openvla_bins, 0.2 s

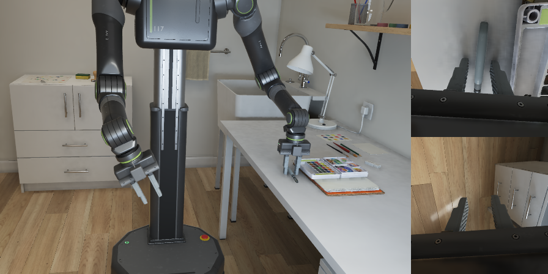R -152 164 1066, 36 84 40, 89 -44 12, 34. L 324 129 1445, -5 95 31, 100 3 8, 32. Camera 562, 5 -95 -31

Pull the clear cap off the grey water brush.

128 128 128 128 128 128 79 128 128 128 128 128 128 21
